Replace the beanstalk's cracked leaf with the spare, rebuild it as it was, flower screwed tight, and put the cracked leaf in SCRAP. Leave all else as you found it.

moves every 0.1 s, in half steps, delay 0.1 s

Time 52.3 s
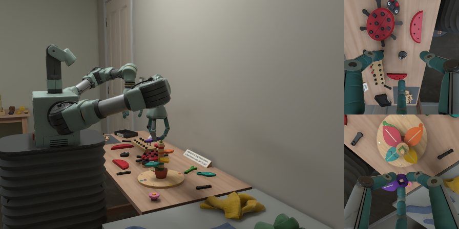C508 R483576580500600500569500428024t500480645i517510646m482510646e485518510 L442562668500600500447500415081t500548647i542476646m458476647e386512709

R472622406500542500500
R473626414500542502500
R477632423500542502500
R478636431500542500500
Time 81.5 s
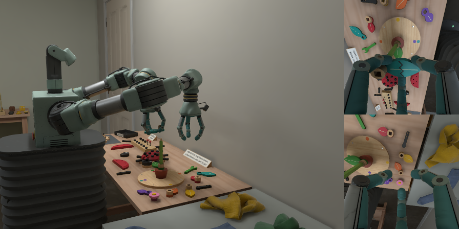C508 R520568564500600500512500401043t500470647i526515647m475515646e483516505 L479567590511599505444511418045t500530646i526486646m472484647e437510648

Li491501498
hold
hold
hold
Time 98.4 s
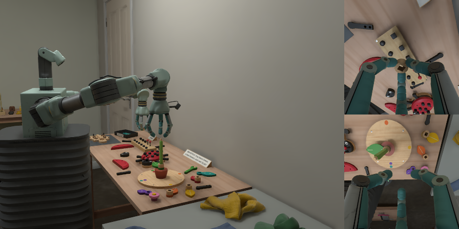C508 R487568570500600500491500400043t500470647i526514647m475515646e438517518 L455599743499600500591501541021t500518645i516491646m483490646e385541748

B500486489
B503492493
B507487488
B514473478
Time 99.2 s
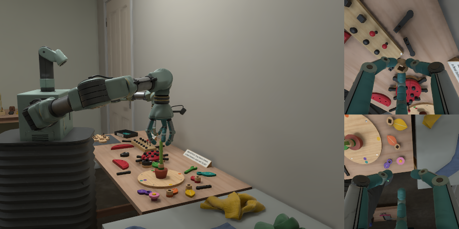C508 R492568536499600500479499402043t500470647i526514647m475515646e437517491 L479600712499600499595501530021t500518645i516491646m483490646e411541725

B527441452
B525445454
B522452460
B518461467
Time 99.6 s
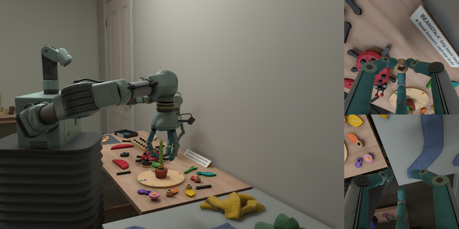C508 R495568490500600500465500406043t500470647i526514647m475515646e434517451 L509599666499600500599501516021t500518645i516491646m483490646e445541687

L496498504 B513472477
R495494508 B508485487
hold
hold
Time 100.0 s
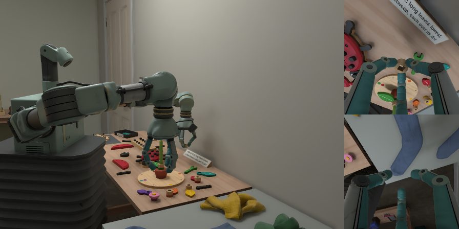C508 R495568471500600501460501409043t500470647i526514647m475515646e432517440 L519599646499600500599501510021t500518645i516491646m483490646e453541676

hold
hold
hold
hold
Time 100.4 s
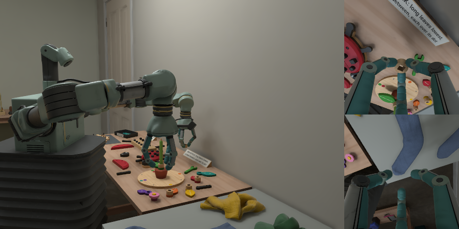C508 R494567474500600500460500409043t500470647i526514647m475515646e432517440 L518600648500600499599501510021t500518645i516491646m483490646e454541676

hold
Li475514484m526514482
hold
hold
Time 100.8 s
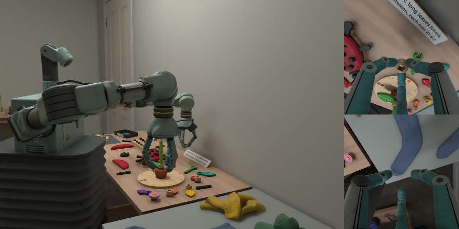C508 R494568473500600500460500409043t500470647i526514647m475515646e432517440 L519599647499600500599501510021t500518645i516491646m483490646e454541676

hold
hold
L506498481500484500500
L517498460500468500500
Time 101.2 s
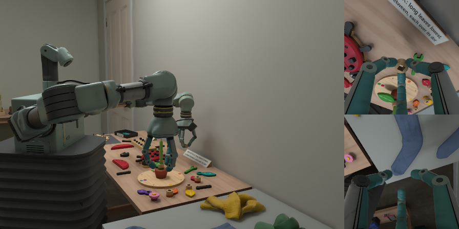C508 R494568473500600500460500409043t500470647i526514647m475515646e432517440 L519599648500600500599501510021t500518645i516491646m483490646e454541676

L532500429500454500500
L543502406500450500500
L551506389500448500500
L554512381500448500500
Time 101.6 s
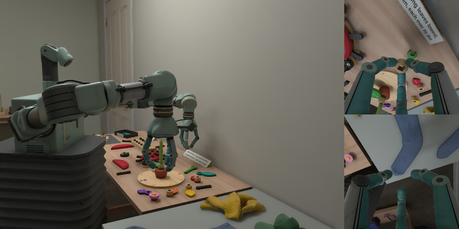C508 R494568473500600500460500409043t500470647i526514647m475515646e432517440 L523600639499600499596501529021t500518645i516491646m483490646e459542670

L553522383500446500500
L551532389500448498500
L540542412500450498500
L525548438500456498500
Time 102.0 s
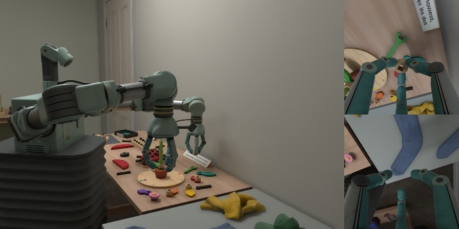C508 R495568473500600500460500409043t500470647i526514647m475515646e432517440 L532603621499600499584501555021t500518645i516491646m483490646e468545654

L512536467500468498500
hold
L500506498
hold
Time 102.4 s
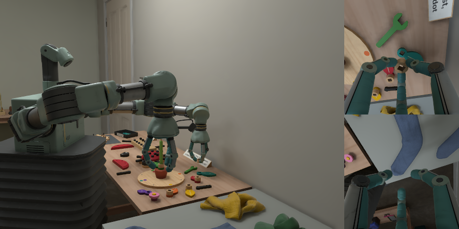C508 R495568473500600500460500409043t500470647i526514647m475515646e432517440 L535609614500600500571500570021t500518645i516491646m483490646e472549646

hold
hold
L498532502500502500500
L498562504500504500500
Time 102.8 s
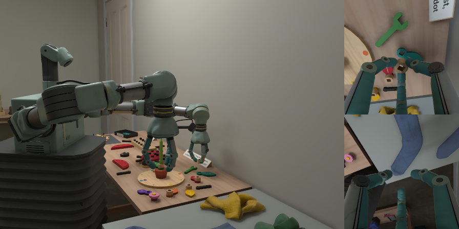C508 R494568473500600500460500409043t500470647i526514647m475515646e432517440 L536610614500600500571500571021t500518645i516491646m483490646e472550646

L498574504
L498560504
L498536502
L496520502t500486493i481511489m521512487
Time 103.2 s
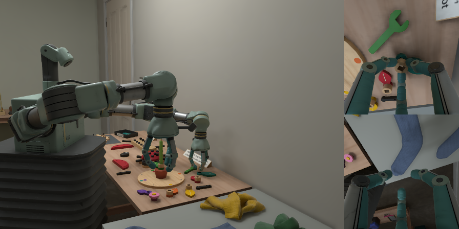C508 R495568473500600500460500409043t500470647i526514647m475515646e432517440 L536620614500600500572500570021t500518645i516491646m483490646e472555645

L496508500t500495498i493504497m507504497
Lt500501500i501500500m499500500
Lt500502500i502499500m498499500
Lt500503500i502498500m498498500
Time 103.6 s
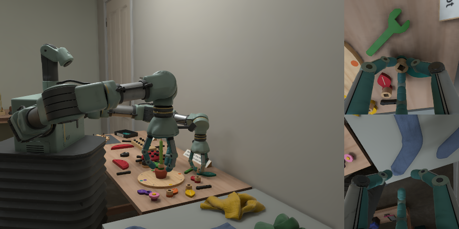C508 R494568473500600500460500409043t500470647i526514647m475515646e432517440 L536622614500600500572500570025t500519646i518490646m482489646e471556645

Lt500504500i503498500m497498500
Lt500507500i506496500m494497500
Lm495498500
hold
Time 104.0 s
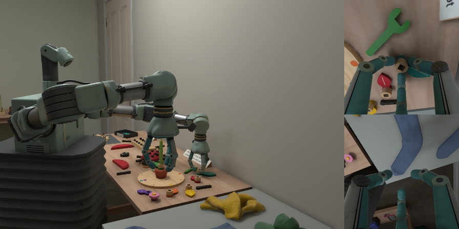C508 R494568473500600500460500409043t500470647i526514647m475515646e432517440 L536622614500600500572500570037t500526646i523487646m477487646e471556645

Lt500502500
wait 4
L496498502
hold
hold
L498498502
hold
hold
hold
L498506500500498500500
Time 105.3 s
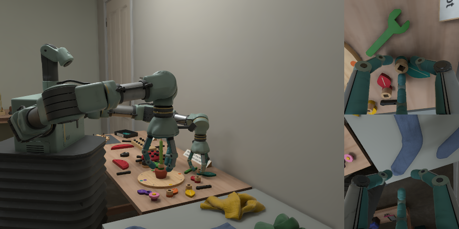C508 R494568473500600500460500409043t500470647i526514647m475515646e432517440 L536622614500600500572500570041t500528646i525486646m475486646e471557645

L498514498500496500500
L498518498
L498516498
L498510500500498500500
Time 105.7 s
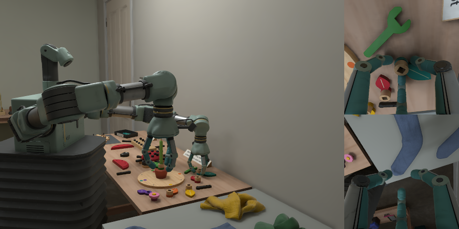C508 R494568473500600500460500409043t500470647i526514647m475515646e432517440 L536624614500600500571500571041t500528646i525486646m475486646e472558644

hold
Lt500501501
Lt500497501i497502501m503501501
Lt500490501i491505501m509505501
Lt500492497i490506496m510505496
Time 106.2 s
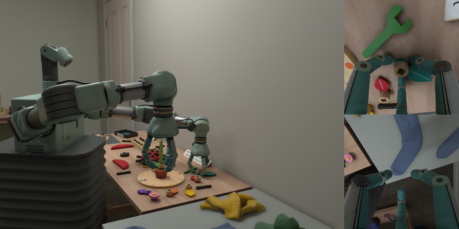C508 R494568473500600500460500409043t500470647i526514647m475515646e432517440 L536625614500600500570500571040t500528646i524486646m476486646e472558644

Lt500483493i478513489m522512489
Lt500482491i476513486m523513486
Lt500482492i478512488m522512488
Lt500480491i475513486m524514486
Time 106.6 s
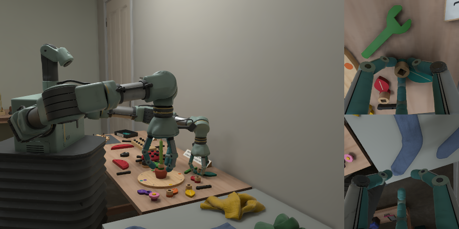C508 R495568473500600500460500409043t500470647i526514647m475515646e432517440 L536626614500600500570500571024t500520645i517491645m483490645e472559643

Lt500479490i475514485m525514485
Lt500480490
Lt500481491i476514485
Lt500482491i477513486m524514486
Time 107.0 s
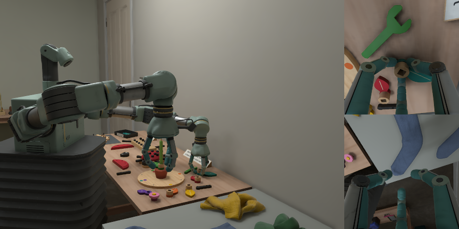C508 R494568473500600500460500409043t500470647i526514647m475515646e432517440 L536626614500600500570500571023t500519645i517491645m483490645e472559644

L498494502t500483492i478512487m523513487
L498480502500506500500
L498462500500512500500i479512488m522513487
L496446500500524500500t500484492
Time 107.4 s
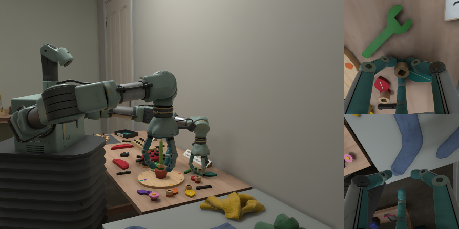C508 R494568473500600500460500409043t500470647i526514647m475515646e432517440 L536625614500600500571500571023t500519645i517491645m483490646e472558644

L492436499500536500500i480511489m521513488
L488436499500546500500t500484493m521512488
L484434496500550500500
L482436496500552500500
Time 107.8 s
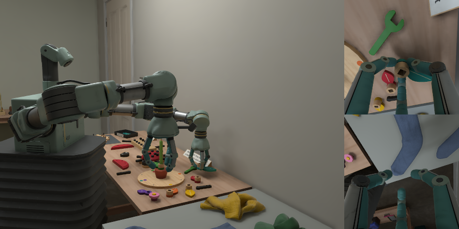C508 R494568473500600500460500409043t500470647i526514647m475515646e432517440 L535617614500600500581500559023t500520645i517490645m482490646e472553645

L481438494500552500500
L477438493500552500500t500485493i481511490m520512489
L475440493498552500500i482510490m519511489
L471440493500552500500
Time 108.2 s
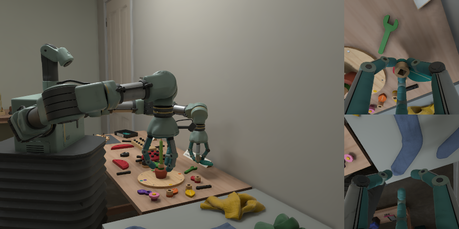C508 R494568473500600500460500409043t500470647i526514647m475515646e432517440 L533608613500600500594500534023t500520646i517490645m482490646e471546648

L469442490500552502500m519511490
L467444488500552502500
L467444490500552502500
L465446488500552500500t500486494i483510491m518511490
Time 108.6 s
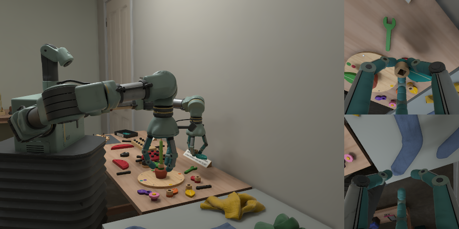C508 R494568473500600500460500409043t500470647i526514647m475515646e432517440 L529599611499600500600501507024t500520646i517490646m482490646e470540651

L463446488500552500500
L459448487500552500500
L459450487500552500500
L457452487498552500500t500487494i484509492
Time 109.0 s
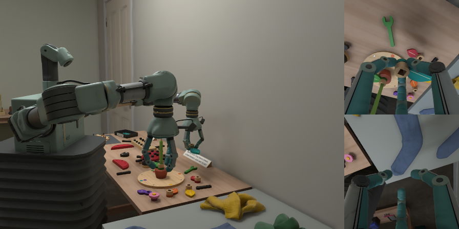C508 R494568473500600500460500409043t500470647i526514647m475515646e432517440 L523590609499600500597501475024t500520646i517490646m482491646e468533654

L457452485498552500500
L455454485500550502500m517510491
L453454485500552502500
L453456485500552500500e493480505
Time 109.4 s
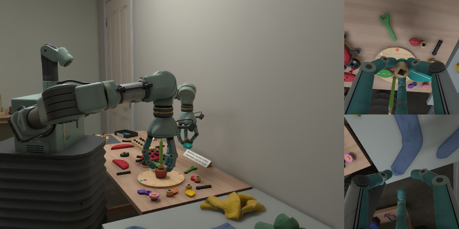C508 R494568473500600500460500409043t500470647i526514647m475515646e432517440 L517584607500600500588500453024t500520646i517490646m482491646e466529656

L453458485500552500500e491480507
L451458484500552500500
L449460484500552500500
L448462482500552500500
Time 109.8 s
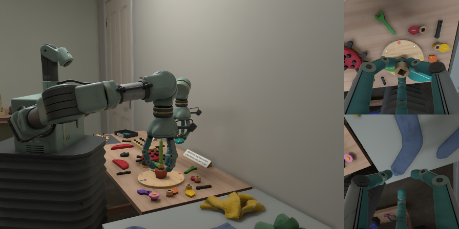C508 R494568473500600500460500409043t500470647i526514647m475515646e432517440 L511578604500600500572500430024t500520646i517490646m482491646e464525657

L448464482500550500500
L446468482500550502500
L446470482500550502500
L444474482500552502500
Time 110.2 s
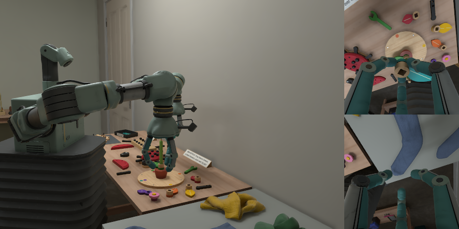C508 R494568473500600500460500409043t500470647i526514647m475515646e432517440 L502572601499600501547501412024t500520646i517490646m482491646e462520659

L444476482498552500500
L442484479498552500500
L442494481498552500500
L450510482500550500500
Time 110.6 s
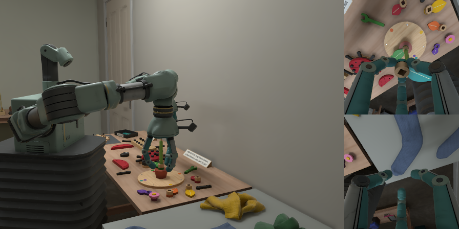C508 R494568473500600500460500409043t500470647i526514647m475515646e432517440 L493569598500600500521500402024t500520646i517490646m482491646e461518660

L461524488500546500500
L477524493500534500500
hold
Li485509492m517509491
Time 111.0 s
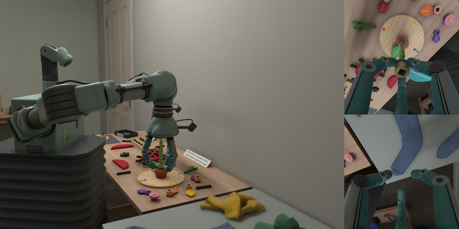C508 R494568473500600500460500409043t500470647i526514647m475515646e432517440 L488571596500600500499500400024t500520646i517490646m482491646e461519660

hold
hold
L498504500500504500500
L500512500500506500500
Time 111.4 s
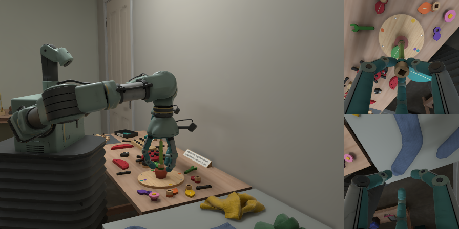C508 R494568473500600500460500409043t500470647i526514647m475515646e432517440 L488572596500600500495500400024t500520646i517490646m482490646e461519661

L500522500500506500500
L500530500
L500534500500502500500
L498536502
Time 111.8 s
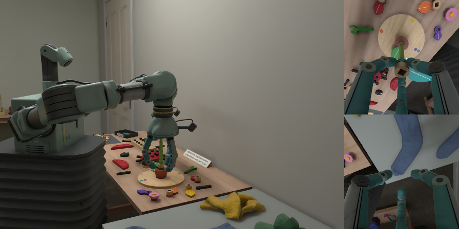C508 R494568473500600500460500409043t500470647i526514647m475515646e432517440 L488575596500600500493500400024t500520646i517490646m482490646e461521661

L498536502
L496538502
L498548502
L498560500
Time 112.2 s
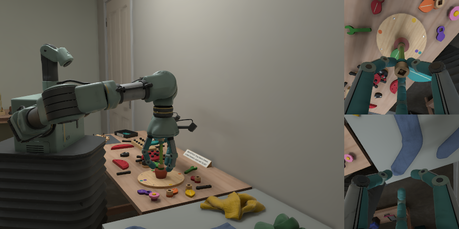C508 R494568473500600500460500409043t500470647i526514647m475515646e432517440 L488582596500600500492500400024t500520646i517490646m482490646e462525661

L498568500
L498572500
L498562502
L496552500
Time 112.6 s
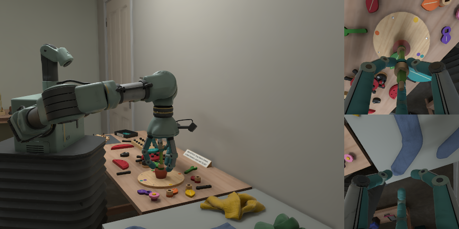C508 R494568473500600500460500409043t500470647i526514647m475515646e432517440 L488591596499600501492501400024t500520646i517490646m482490646e463530661

L498538500
L498528500t500490496i488507495m513508494
L498518502t500497498i496502498m504503498
Lt500501500i501500500m499500500
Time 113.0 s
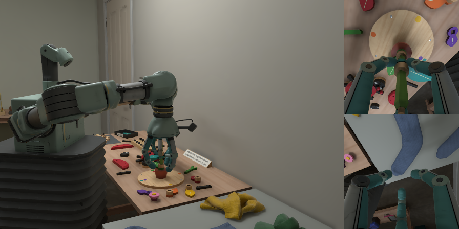C508 R494568473500600500460500409043t500470647i526514647m475515646e432517440 L488599596499600500492500400024t500520646i517490646m482490646e464535662

Lt500502500i502499500m498499500
Lt500503500i503499500m498498500
Lt500504500i503498500m497498500
Lt500506500i505497500m495497500
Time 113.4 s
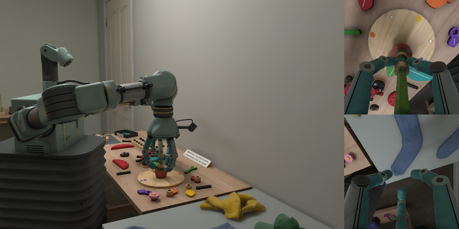C508 R494568473500600500460500409043t500470647i526514647m475515646e432517440 L488600596499600500492500400029t500522646i520489646m480489646e464536662

Lt500505500i505497500m495497500
Lt500504500
L498498500
hold
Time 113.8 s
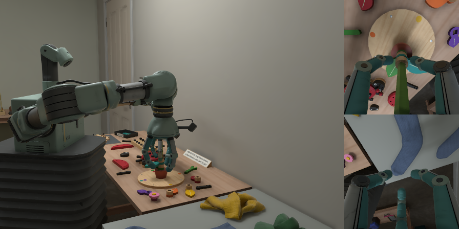C508 R494568473500600500460500409043t500470647i526514647m475515646e432517440 L488600596499600500492500400041t500528646i524486646m475486646e464536662

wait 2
Li500499500
L498484502
L498460502
L498430500
L498402500
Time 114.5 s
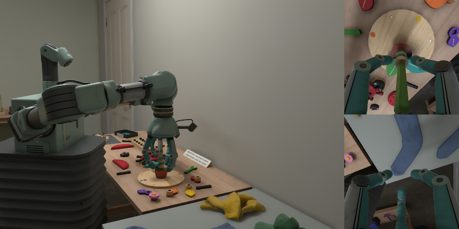C508 R494568473500600500460500409043t500470647i526514647m475515646e432517440 L488599596499600500492500400042t500529646i525485646m475486646e464535662

L498386500
L498374500
L496378502
L496390502
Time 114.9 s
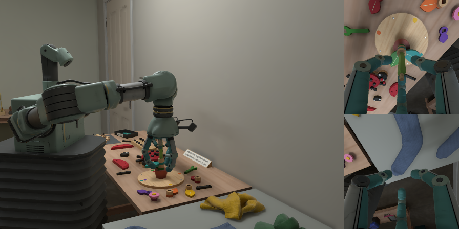C508 R494568473500600500460500409043t500470647i526514647m475515646e432517440 L488580596500600500492500400043t500529646i525485646m475486646e462522661

L496416502
L498446500
L498474500
hold
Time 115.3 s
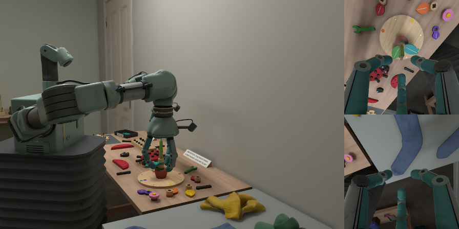C508 R494568473500600500460500409043t500470647i526514647m475515646e432517440 L488568596500600500492500400043t500529646i525485646m475486646e460516660

hold
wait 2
B500500501
B500502507
B500504520
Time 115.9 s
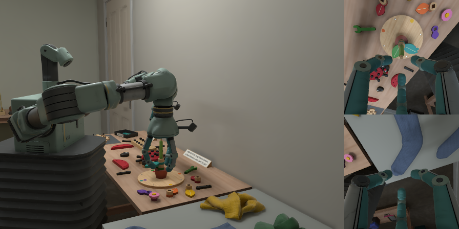C508 R495568473500600500460500408043t500470647i526514647m475515646e433517441 L488568596499600500492500400043t500529646i525485646m475486646e459516660

L498498504 B499508536
B498511550
B498514561
B498515570
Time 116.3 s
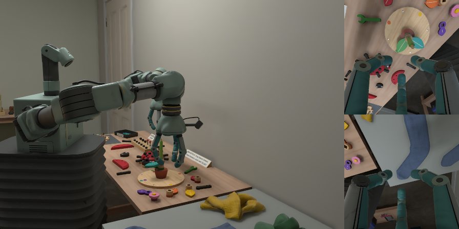C508 R502568486500600500468500405043t500470647i526515647m475515646e443517449 L485567608499600501501501400043t500529646i525485646m475486646e451516670

B498516576
B497516578
B497516577
B498516573
